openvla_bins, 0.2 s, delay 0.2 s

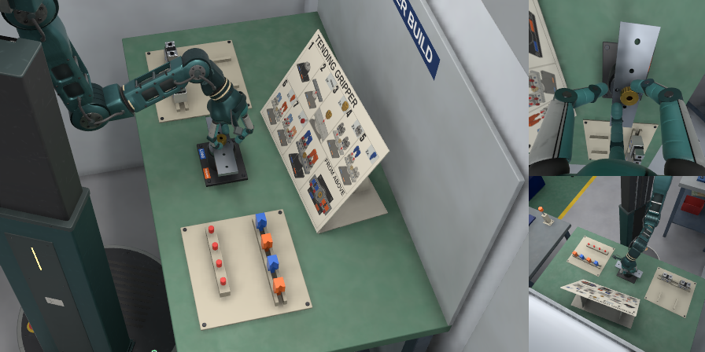R -91 -99 1895, -1 61 79, -98 -17 11, 37, tips 0 -25 152, 28 16 154, -20 11 152. Base. Camera 1548, 2 -60 -80

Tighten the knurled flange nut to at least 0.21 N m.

128 132 125 128 128 128 54 128 128 128 128 127 128 128 128 128 128 128 128
